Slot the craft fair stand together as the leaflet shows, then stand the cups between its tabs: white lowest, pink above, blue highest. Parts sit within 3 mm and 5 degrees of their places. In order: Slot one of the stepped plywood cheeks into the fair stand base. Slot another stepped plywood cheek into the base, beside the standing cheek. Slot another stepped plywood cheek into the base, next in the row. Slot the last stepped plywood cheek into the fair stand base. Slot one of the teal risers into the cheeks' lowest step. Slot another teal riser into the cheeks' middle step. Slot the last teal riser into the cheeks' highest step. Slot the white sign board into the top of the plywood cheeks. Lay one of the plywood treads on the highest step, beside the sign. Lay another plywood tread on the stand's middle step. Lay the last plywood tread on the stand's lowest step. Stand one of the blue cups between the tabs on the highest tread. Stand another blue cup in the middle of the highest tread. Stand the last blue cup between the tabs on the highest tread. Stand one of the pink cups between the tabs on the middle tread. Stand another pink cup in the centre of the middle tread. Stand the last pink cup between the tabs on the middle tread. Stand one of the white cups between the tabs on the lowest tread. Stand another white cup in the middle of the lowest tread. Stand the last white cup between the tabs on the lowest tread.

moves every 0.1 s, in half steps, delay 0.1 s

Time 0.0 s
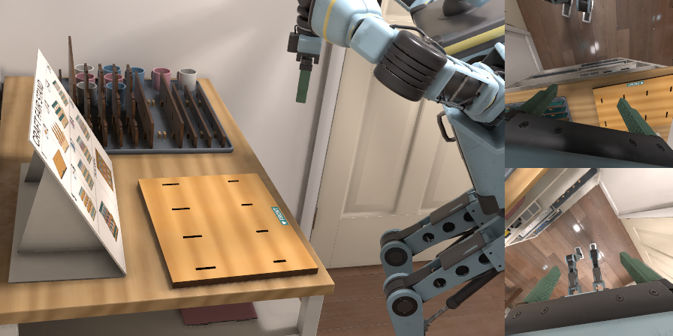C526 R586616678501600500511500599110e596576752 L546624593501600500490500401110e582581526

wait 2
R500502500e500498500 L500502500e500496500
Re499494502 Le501492498
Re501490503 Le501488498
R500502500e501486503 Le501486498
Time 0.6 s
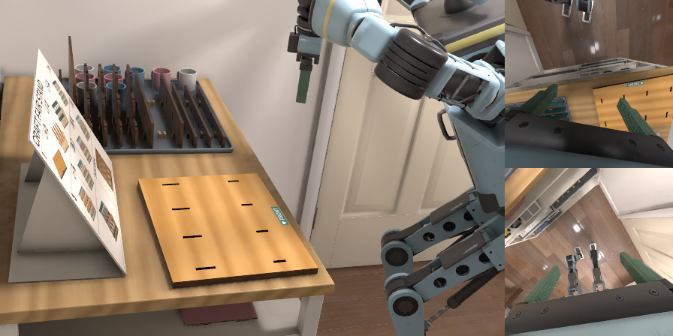C526 R586616678501600500511500599110e596575752 L546624593501600500490500401110e582579526

Re501484503 L500504500e501482498
Re501480503 Le501478498
R500504500e503480504 Le503476499
Re503480504 Le503476499
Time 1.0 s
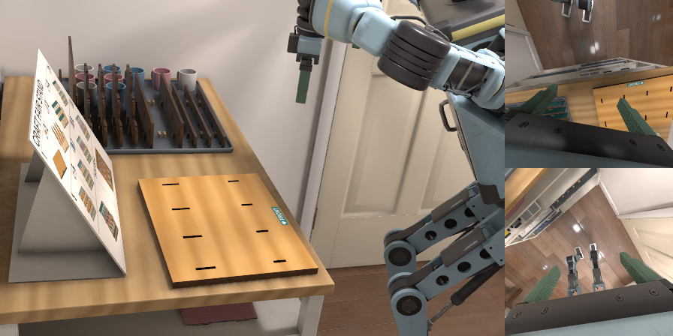C526 R586616678501600500511500599110e597570753 L546625593501600500490500401110e583575526

Re504478502 L500502500e502474501
Re504476502 Le502472501
R499502502e504476502 Le504472502
Re506470501 Le505464503
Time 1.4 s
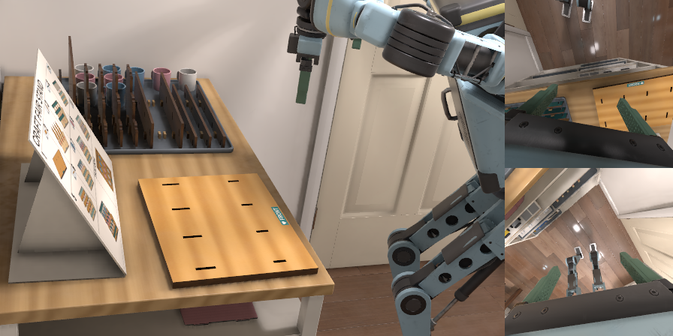C526 R586616678501600500511500599110e597565753 L546625593501600500490500401110e583569526

Re507470499 Le504464504
Re508476497 L500500500e504470504
R500500500e507478499 Le504476504
Re506480496 L498498499e504480504
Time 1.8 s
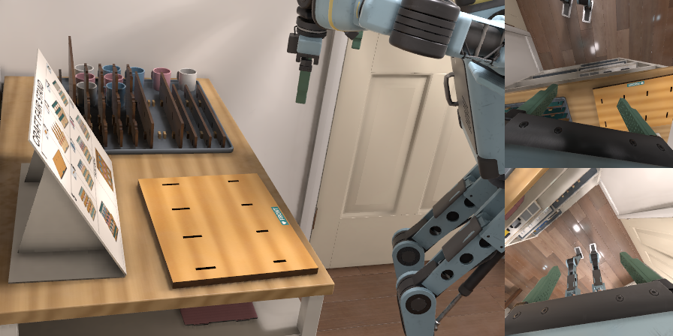C526 R586617678501600500511500599110e599559753 L546625593501600500490500401110e584562527

R500498500e505486498 L500498500e503486504
R498494499e505486498 L499492502e504486502
Le502494501
R500498500 L500498500
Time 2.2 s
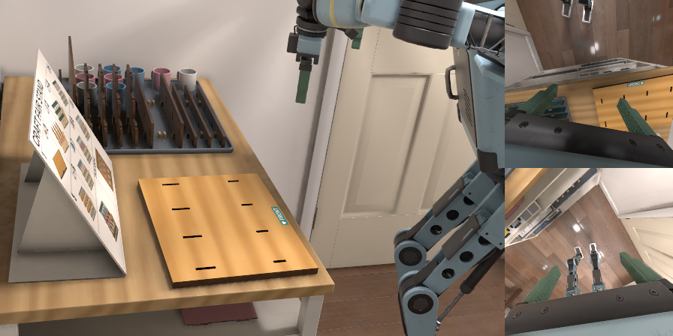C526 R586616678501600500511500599110e600557753 L546624593501600500490500401110e585559527

hold
hold
hold
B501500501
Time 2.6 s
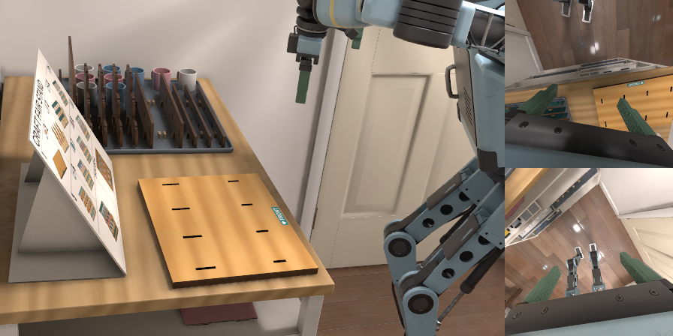C526 R586616678501600500511500599110e600557753 L546624593501600500490500401110e585559527

R500498500 B503502507
B507504516
B512506527
B517509537
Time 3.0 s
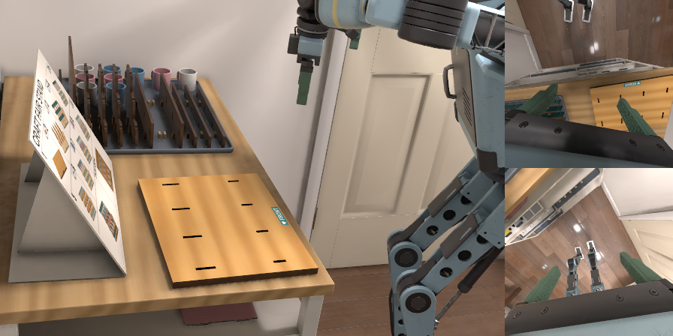C526 R582616673501600500507500600110e592557749 L546624586501600500494500400110e587559523

B520512546
B524514555
B527516562
B530517567
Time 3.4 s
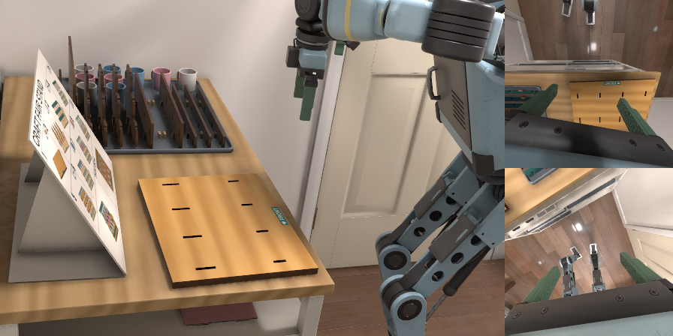C526 R566616654501600500491500600110e565557730 L545624563501600500510500401110e596559506

B532519573
B533520577
B534521579
B534521579
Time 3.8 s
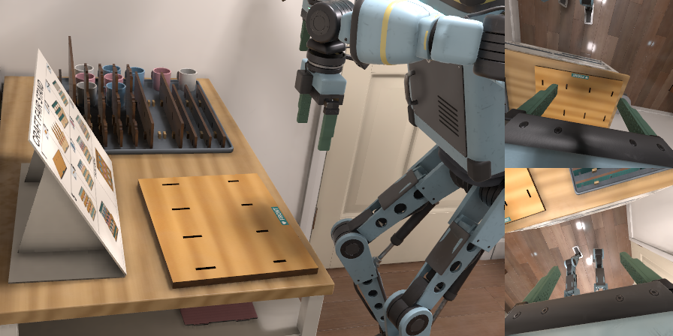C526 R550616622501600500468500595110e532557696 L551624529501600501533500405110e613559486

B534521580
B533521578
B533520575
B531518570
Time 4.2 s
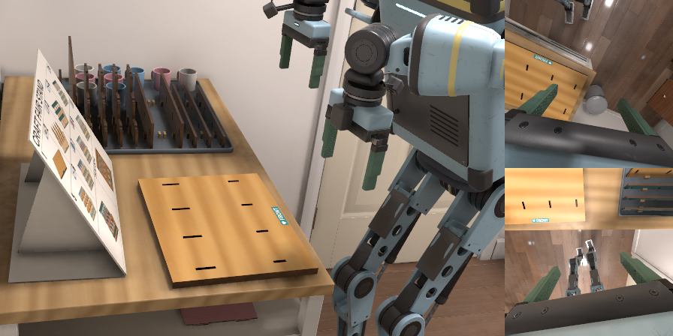C526 R542616587501600501447500585110e507557655 L565624496501600501554501416110e636559469

B528516565
B525515557
B521513549
B518510541
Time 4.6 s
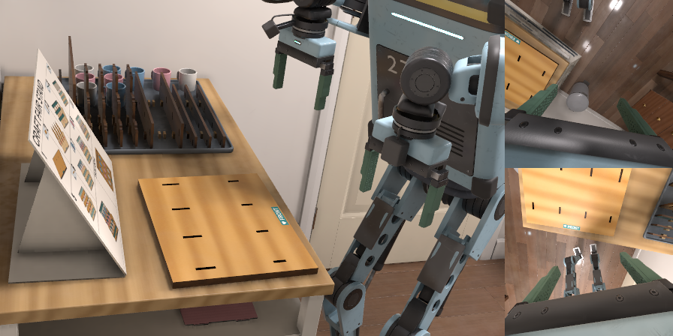C526 R542616560501600501433500574110e495557620 L580624474500600501568501427110e655559460

B514507532
L499498502 B510505522
B505503512
hold
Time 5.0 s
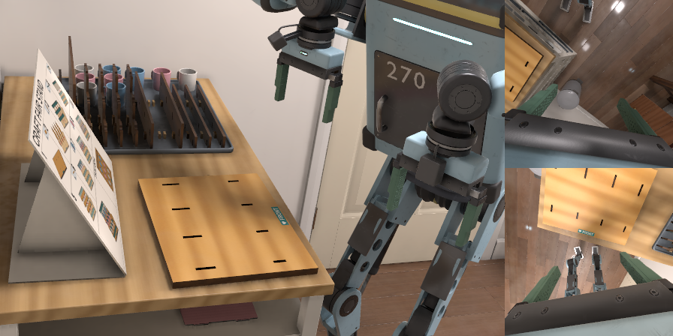C526 R543616549501600501427500569110e492557605 L587624466500600501573501432110e663559458

hold
hold
hold
hold
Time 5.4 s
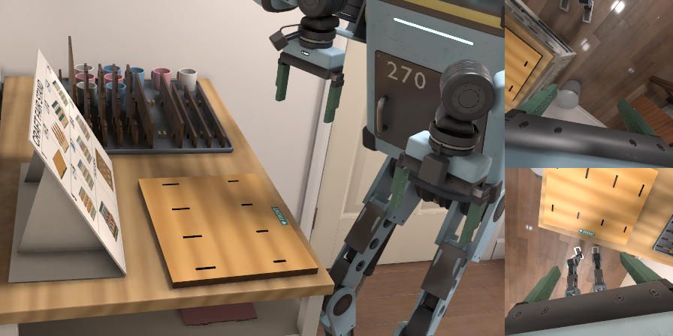C526 R543616549501600501428500569110e492557606 L587624467500600501573500432110e663559458

hold
hold
hold
R500500500500500500460 L500500500500500500460
R500500500500500500460 L500500500500500500460
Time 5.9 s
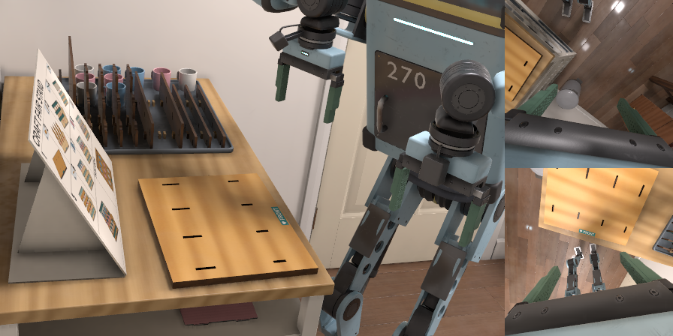C526 R543616549501600501428500569110e492557606 L587624467500600501573500432110e663559458

R500500500500500500460 L500500500500500500460
R500500500500500500460 L500500500500500500460
R500500500500500500460 L500500500500500500460
R500500500500500500460 L500500500500500500460
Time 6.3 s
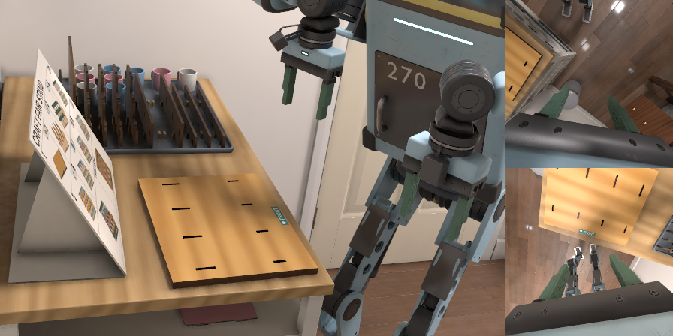C526 R543616549501600501428500569060e492557606 L587624466500600501573500432057e663559458

R500500500500500500467
hold
hold
hold
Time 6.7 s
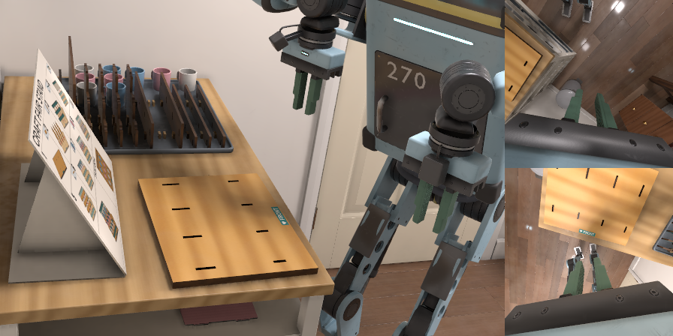C526 R543616549501600501428500569019e492557606 L587624466500600501573500432024e663559458

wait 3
L497504501502498501500
L495510506503496504500
L490518511504492504500
L486524515507488508500
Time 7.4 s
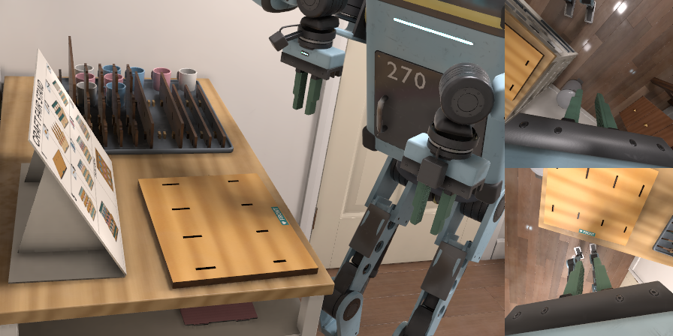C526 R543616549501600501428500569019e492557606 L586626468498600503575503434024e663561458

L482528518511486510500
L479534523513482511500
L475540528514478512500e495518497
L472544533518474513500e502522496
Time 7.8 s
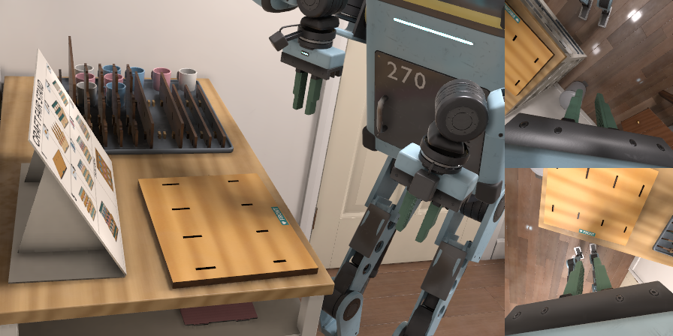C526 R543616549501600501428500569019e492557606 L582634473490599511583515446024e662565457

L471546539521472515500e502530496
L470548543525468517500e502534496
L468548547528464516500e499536497
L470548550530462515500e505540498
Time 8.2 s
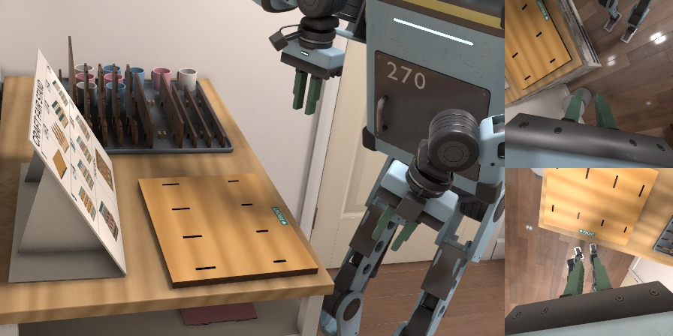C526 R543616549501600501428500569019e492557606 L575644482475594524591532472024e662572456

L470546555535460515500e504542500
L471544557540456513500e504542500
L473542558546452512500
L474536556548452511500
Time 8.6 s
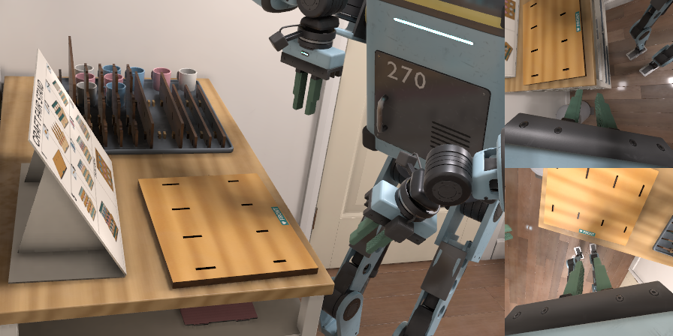C526 R543616549501600501428500569019e492557606 L569654494456581538590542513024e662581456

L477530555551450510500
L481526555554450509500e513546506
L486520551557450506500
L487516547562448506500
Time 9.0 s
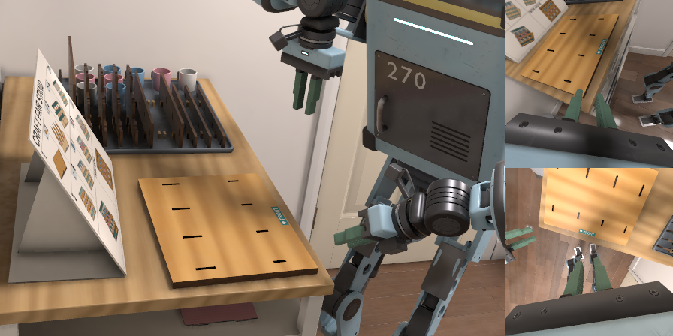C526 R543616549501600501428500569019e492557606 L564659506436561546573532560024e665592457

L493514541564448505500
L498508535565450504500e520550514
L504506529565452504500e520546514
L510502525567454504500e519546516
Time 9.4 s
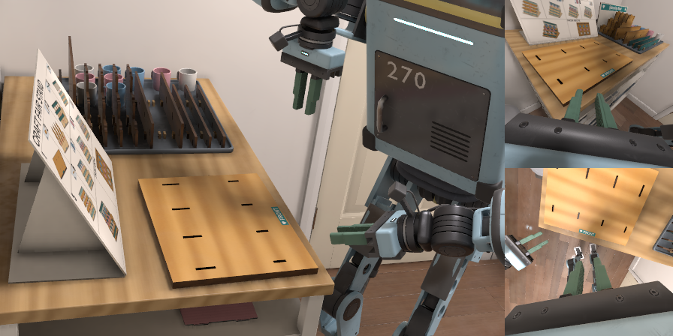C526 R543616549501600501428500569019e492557606 L563662513417537542543495590024e668603460

L514502516567454504500e522546518
L520502510567456504500e521542520
L525500504564458505500e521538520
L530502499566460506500e523538521
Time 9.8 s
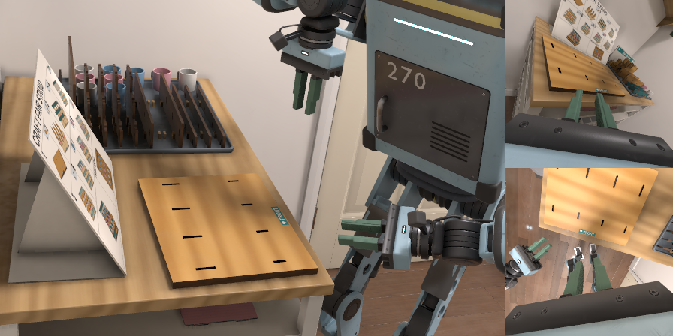C526 R543616549501600501428500569019e492557606 L568662516405517525513451586024e673612464

L532502494564462507500e522536522
L535502493558464509500e522532522
L540502491554464509500e521530521
L543504490551466510500e521528520
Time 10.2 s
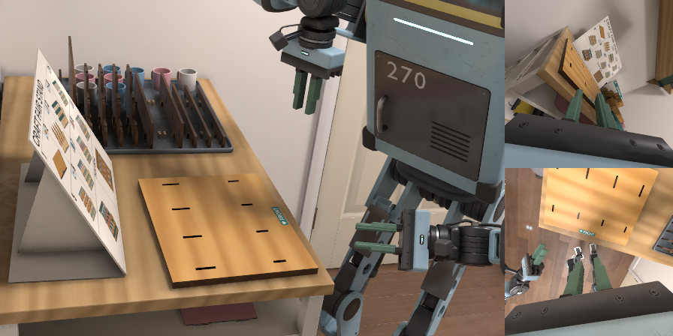C526 R543616549501600501428500569019e492557606 L576663514400505502497418557024e678619469

L542504487547470510500e520524519
L542504487544472511500e520520519
L541504489539474511500e518518518
L540506491535476511500e514516516
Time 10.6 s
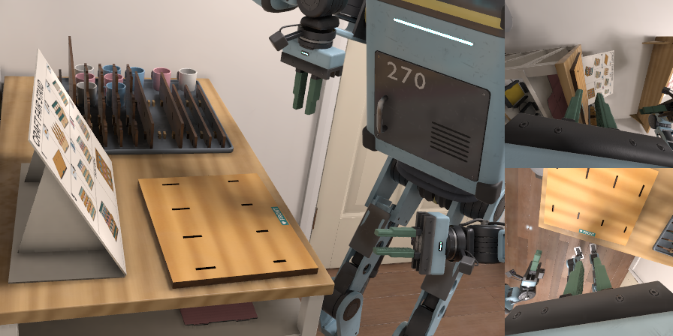C526 R543616549501600501428500569019e492557606 L585663512402501481494403525024e682623473

L536506491530478508500e513514515
L531504491525482508500e512512513
L528502494519486507500e511510510
L522502496515488505500e509508509
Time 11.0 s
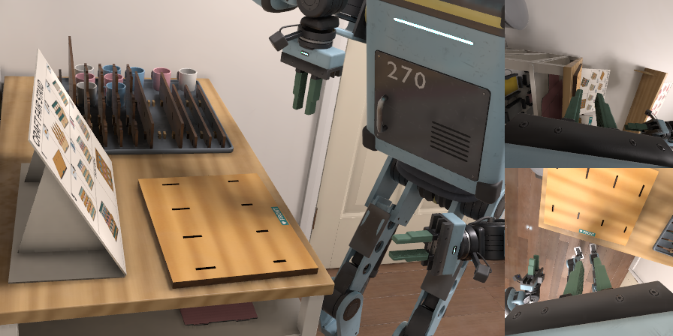C526 R543616549501600501428500569019e492557606 L592664510405500467498400506024e685626476

L518502496512490504500e505506507
L510502498507494504500
L504502500
hold
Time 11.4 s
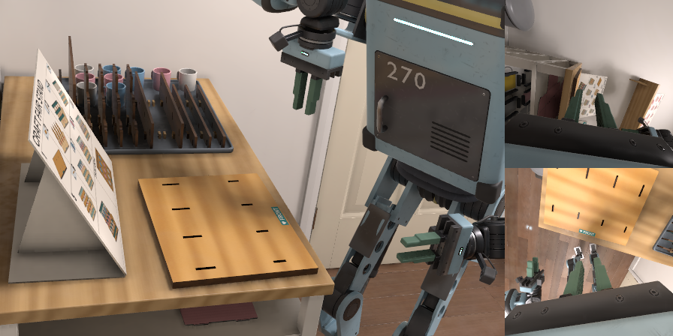C526 R543616549501600501428500569019e492557606 L595665509407500463500400500024e686627477

hold
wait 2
R503500499500506496500
R503500499498516486500
R504498497498526477500
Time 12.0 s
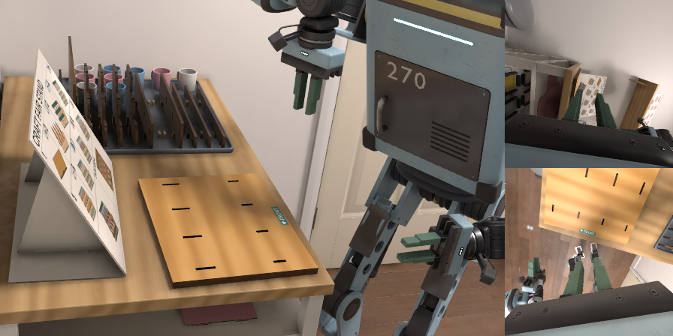C526 R544616549505600500432504573019e491558607 L595665509407500463500400500024e686626477

R506496496497536470500e490514538
R506492492497546461500
R501484485496556453500
R492476480496566446500e489530571
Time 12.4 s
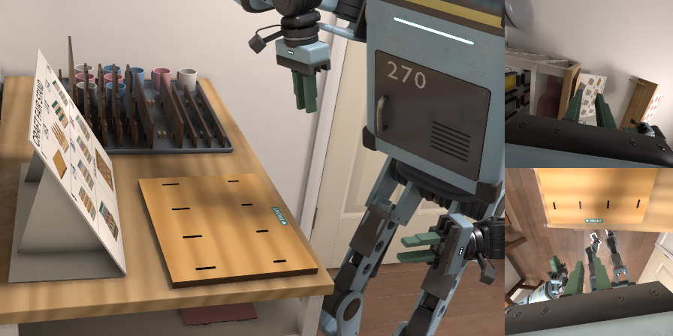C526 R545614547532595492463520591019e488563617 L595665509407500463500400500024e686626477

R481466475496574440500e493528581
R463456470496582436500e497534590
R441448466498586432500e503534593
R417446470498590428500e511532595 L500500500
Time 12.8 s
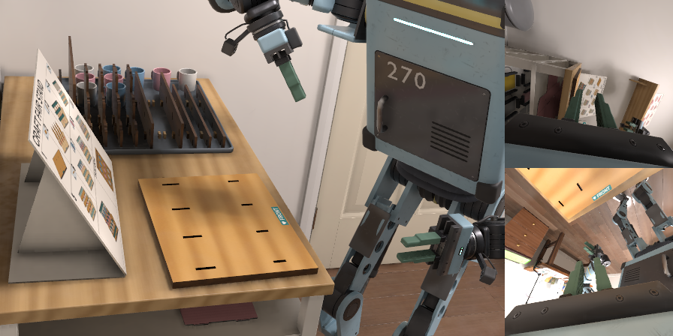C526 R537605540558572462532523592019e488570636 L595665509407500463500400500024e686627477

R392442475496590427500
R368442487495592426500
R348448504494590428500
R335454525492586431500
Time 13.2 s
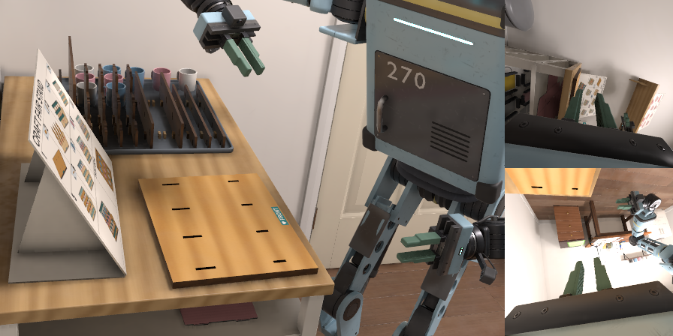C526 R510593537548539421587489548019e493575656 L595665509407500463500400500024e686626477

R328460544488584434500
R335468561487578440500
R346476575487570446500
R360482582486564453500
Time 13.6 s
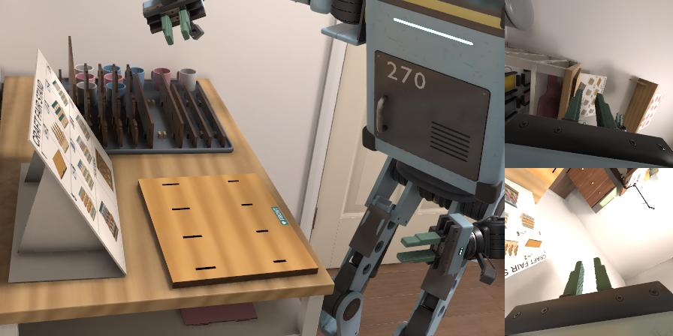C526 R474585550507517402586449497019e502577673 L595665509407500463500400500024e686626477

R380488583486554462500
R407492574488544470500
R428494563489534477500
R454496542494522486500
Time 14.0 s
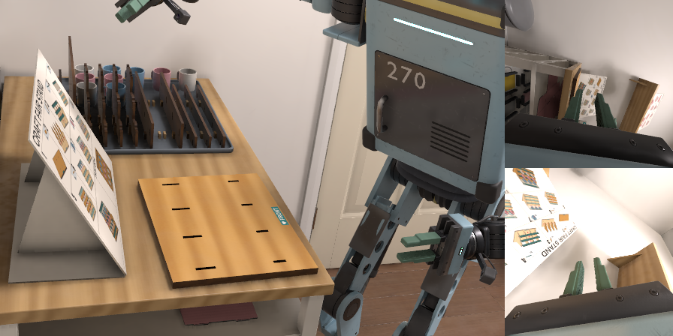C526 R452583566477510403565428477019e509576682 L595665509407500463500400500024e686626477

R476498521496512494500
hold
hold
hold
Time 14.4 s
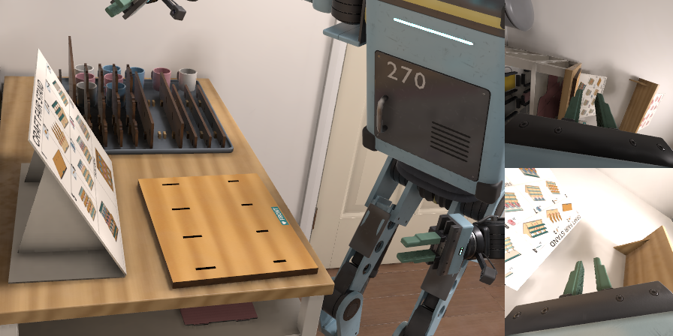C526 R449583569472509405562426474019e510576683 L595665509407500463500400500024e686626477

hold
R500500500499500497500
R496500503497502492500
R491500504494506486500
R483500507491510478500
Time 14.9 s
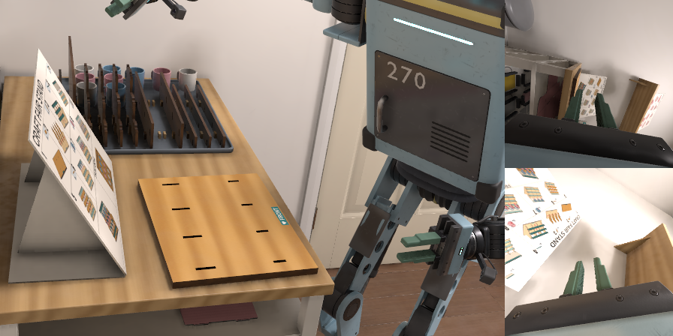C526 R448583570470509405557422475019e510576683 L595665509407500463500400500024e686626477

R479502510487514469500
R473502513482518460500
R469504518477520453500
R462508523474524445500
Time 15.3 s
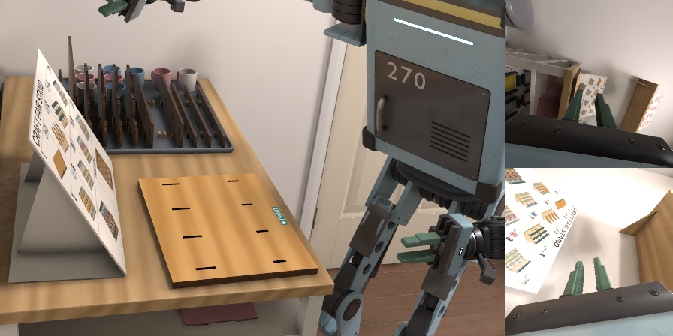C526 R442583572461507408529406481019e510576684 L595665509407500463500400500024e686626477

R456514530470528438500
R453520535467530432500
R451528540462534428500
R451538545459538421500
